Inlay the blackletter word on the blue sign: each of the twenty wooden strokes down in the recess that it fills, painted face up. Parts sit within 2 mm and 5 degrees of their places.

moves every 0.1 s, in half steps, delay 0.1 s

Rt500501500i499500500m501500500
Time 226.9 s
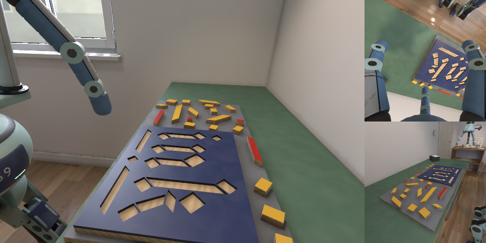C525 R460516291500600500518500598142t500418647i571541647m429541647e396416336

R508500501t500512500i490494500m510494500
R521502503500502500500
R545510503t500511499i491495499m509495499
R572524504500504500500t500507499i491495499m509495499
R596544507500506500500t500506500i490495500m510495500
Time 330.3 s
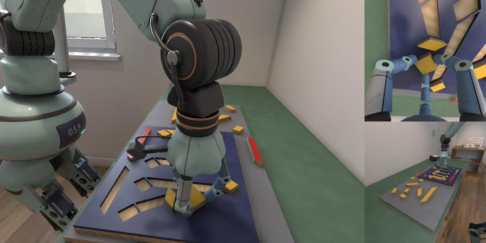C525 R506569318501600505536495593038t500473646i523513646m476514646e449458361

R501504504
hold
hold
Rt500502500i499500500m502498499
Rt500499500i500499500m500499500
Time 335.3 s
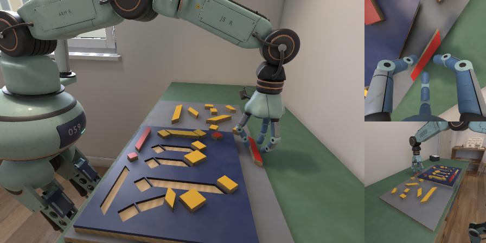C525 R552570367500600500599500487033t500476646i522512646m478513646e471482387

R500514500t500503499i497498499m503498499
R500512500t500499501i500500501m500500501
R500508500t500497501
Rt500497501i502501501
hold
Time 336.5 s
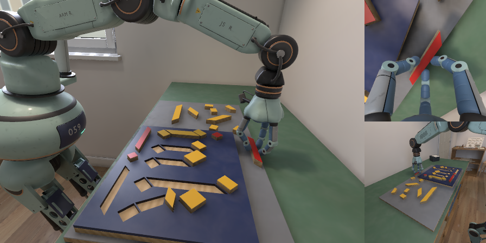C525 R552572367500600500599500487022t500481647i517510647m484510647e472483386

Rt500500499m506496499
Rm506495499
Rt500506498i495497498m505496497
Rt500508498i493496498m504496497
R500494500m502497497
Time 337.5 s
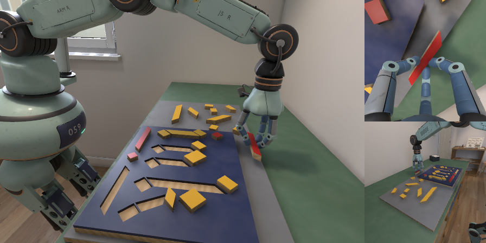C525 R550566366500600500599500487016t500480648i512509646m490508646e470476386

R414492461
R403496454502498499500i500496499m500495499
R399498453
R399500453500500500500
R399500453500500500500
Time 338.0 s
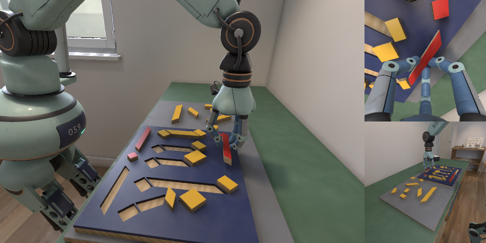C525 R524563353502600501599498488016t500480648i512508646m490508646e454451380

R396500452500500500500
R399500453500500500500
R399500453500500500500
R397500451500500500500
R397498451502500499500
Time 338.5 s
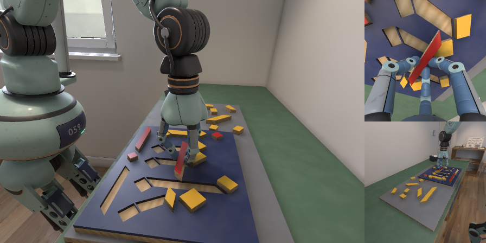C525 R496563340504600501599496488016t500480648i512508646m489508646e441439375

R400500454
R404500456500498500500
R421504463
R440510473
R463512482
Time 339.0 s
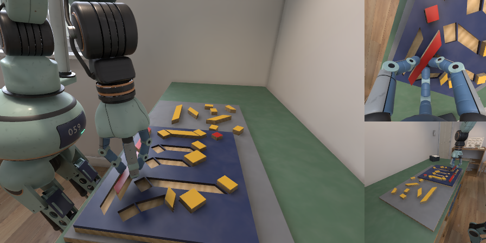C525 R473563330506600502599494488016t500480648i512508646m489508646e432434370

R484514490
R496510498
R500504500
hold
hold
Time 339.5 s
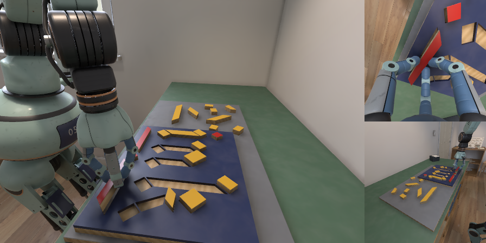C525 R468566327505600502599495488016t500480648i512508646m489508646e431435368

hold
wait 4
R500504500500500497500
R501506502502498496500
R500506503
R500504500502498499500
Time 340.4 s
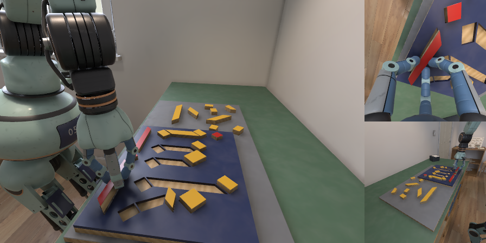C525 R468567327507600502599493489016t500480648i512508646m489508646e431435367

R500504500
R500506500
R497504500
R497502500500500503500
R500504500501500510500
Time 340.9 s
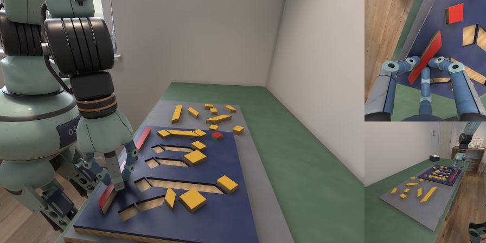C525 R468568327507600503599493490016t500480648i512508646m489507646e431436367

R506506500500500516500
R507506499499500517500
R507506499499500517500
hold
hold
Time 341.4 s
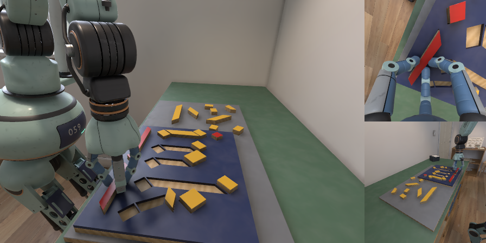C525 R469569327494600503599507490016t500480648i513508646m489507646e436439366

hold
hold
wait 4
Rt500504498i500498499m500498499
Rt500501500i500499500m500499500
Rt500498500i502501500m498501500
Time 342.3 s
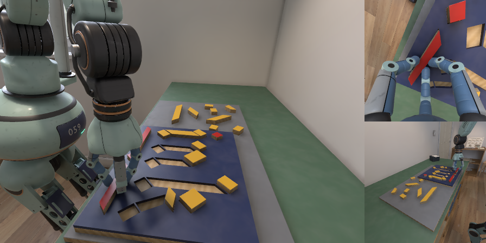C525 R469569327494600503599507490016t500479648i513508646m489507646e436439366

Rt500496500i504502500m496502500
Rt500492499i509505500m489506500
Rt500494499m487506501
Rt500499499i506503501m487506501
Rm490505501
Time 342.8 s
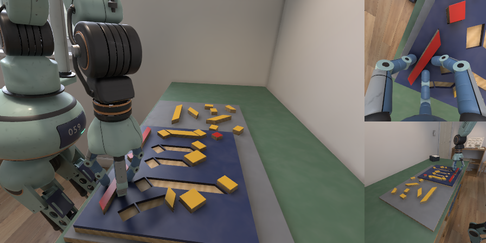C525 R469569327494600503599507490035t500472647i521512646m480512646e436439366

Rm492504501
hold
R500496500t500501500
R501488502i502501501m497501502
R508480506i501500500m502499501
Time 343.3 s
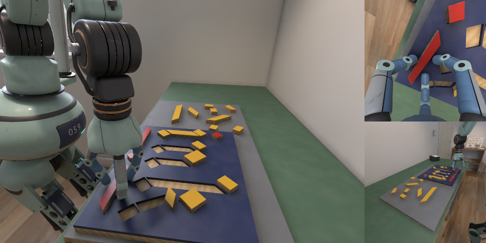C525 R469568327494600503599507490039t500474647i522513647m472516647e435439367

R520478517m505497500
R536482533
R557492551500502500500
R573498564499502498500m502499500
R582500572500502497500
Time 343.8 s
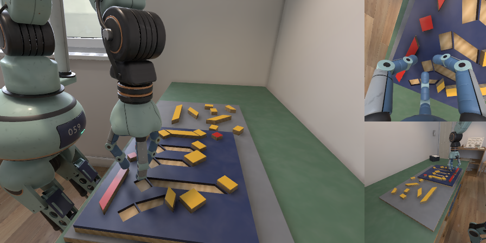C525 R479565336494600502599507489036t500474647i522512647m477513647e437437372

R588500578500502497500
R586500576500502497500
R588500578500502497500
R588500578500502497500
R588500578499502496500
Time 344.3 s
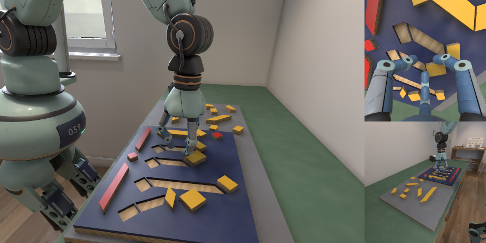C525 R503564357495600501599505487035t500474647i522513647m478513647e447442382

R588500578499504496500
R588500578
R588500578502502496500
R589500576502502496500
R589500576499502496500
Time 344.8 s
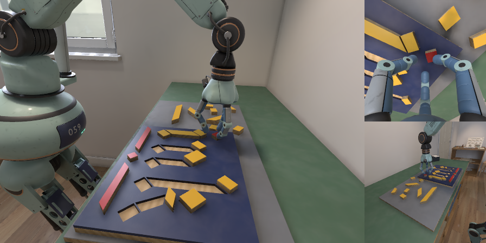C525 R527564379497600501599503484035t500474647i522513647m478513647e458450392

R582506572499502496500
R576512567
R560516554500502497500
R540516534
R520510517
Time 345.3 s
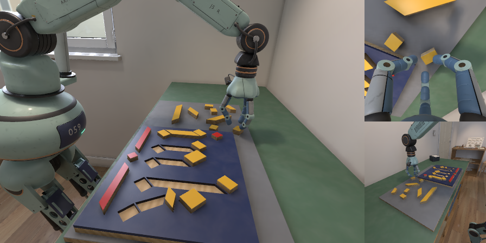C525 R547567396499600500598501483035t500474647i522513647m478513647e468466401

R508504506
hold
hold
R497508500502500499500
R497516500
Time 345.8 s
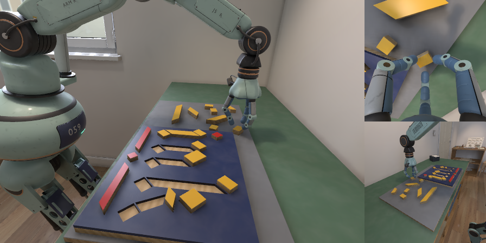C525 R548568397500600500598500483035t500474647i522513647m478513647e470469402

R498518501
R500518500
R500514500
R500508500
R500504500
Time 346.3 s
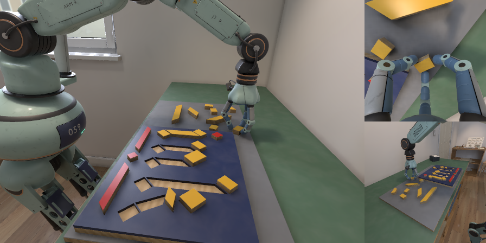C525 R548572397500600501598500483035t500474647i522513647m478513647e470471402

hold
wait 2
Rt500505500i496498500m505497500
hold
Rt500505500i496498500m505497500
Rt500501500i495498500m501499500
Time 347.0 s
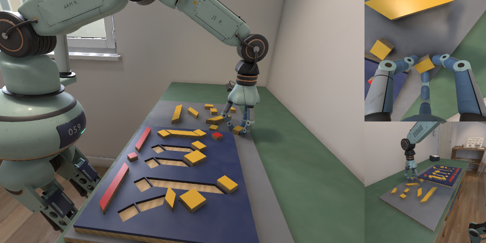C525 R548573397500600501598500482029t500478647i520511647m481511647e470471402

Rt500503498i496498498m505497497
Rt500505498i495497498m506496497
R500494500t500506498m507496497
R500482500
R490468495502496499500m505495498
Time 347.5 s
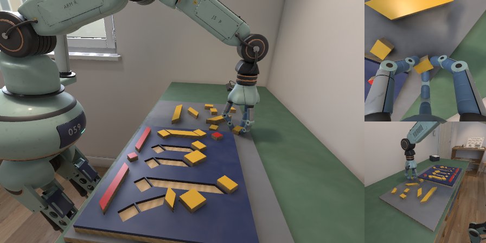C525 R548571397500600501598500482025t500479647i517510646m483511647e470470402

R477456485502488499500
R460458469502476499500
R438478453502464499500
R422492440502454499500
R413498435503448500500
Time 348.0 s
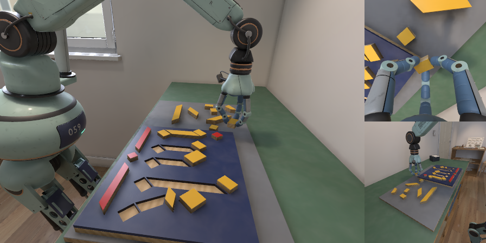C525 R539563391502600502600498500025t500479647i517510646m483511647e463457398

R407500432503446500500m504494498
R406500430503444497500
R407498432503444497500
R405500429503444497500
R408500429502446499500
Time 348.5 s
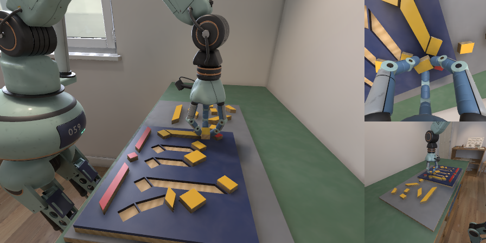C525 R512563371503600507584494554025t500479647i517510646m482511647e448441387

R406500430500444497500
R410500435502446496500
R415500438502450496500
R429504448500456497500
R448512461500468497500
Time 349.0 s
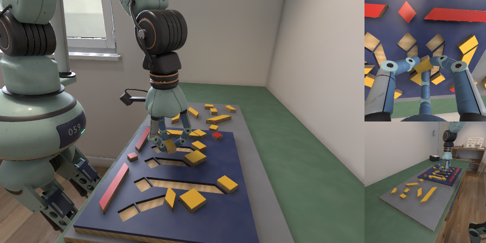C525 R487563353503599510549490587025t500479647i517510646m482511647e438435378

R469516476500480500500i499499499m505494497
R488514489
R497510497
hold
Ri499499500m504495498
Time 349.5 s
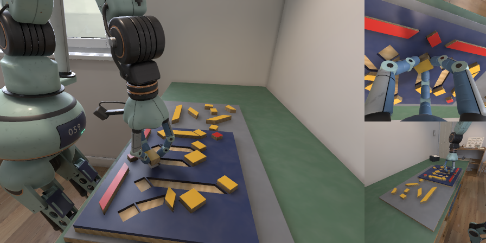C525 R482566348503599510537489592025t500479647i517510646m482510647e438436376

hold
hold
R498502501497498497500
R498504501495496497500
R498506501495496497500
